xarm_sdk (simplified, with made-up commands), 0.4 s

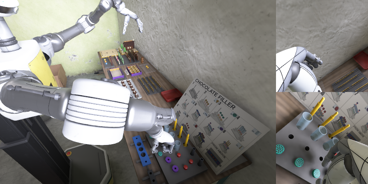R 572 -386 54, -25 -15 -96, 96 -11 -24, 18, tips 16 26 122, 17 75 124, 7 47 80, -11 44 71. L 656 249 472, 0 0 -100, -100 0 0, 104, tips 9 10 133, 25 -112 135, 6 -113 135, -11 -113 131. Base. Camera 371 -698 697, 24 76 -60, 94 -33 -4
right.set_servo_cartesian([571.6, -386.3, 54.1, -166.0, 10.0, 86.0])
right.set_gripper_position(148)
right.move_thumb(15.7, 26.5, 122.1)
right.move_index(17.5, 74.7, 123.5)
right.move_middle(7.1, 46.9, 80.4)
right.move_ring(-11.0, 43.7, 71.2)
left.set_servo_cartesian([656.1, 249.5, 472.5, 179.8, 0.0, -90.0])
left.set_gripper_position(850)
left.move_thumb(8.8, 9.9, 133.1)
left.move_index(24.9, -112.5, 134.8)
left.move_middle(6.5, -112.5, 135.3)
left.move_ring(-11.4, -113.3, 131.3)
base.move(0.0, 0.0, 0.0)

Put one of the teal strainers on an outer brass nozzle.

right.set_servo_cartesian([571.7, -386.0, 40.5, -166.0, 10.0, 86.0])
right.move_thumb(16.0, 26.4, 122.1)
right.move_index(17.3, 74.0, 123.4)
right.move_middle(7.1, 46.9, 80.5)
right.move_ring(-11.0, 43.8, 70.9)
left.set_servo_cartesian([656.2, 249.4, 472.4, 179.8, 0.0, -90.0])
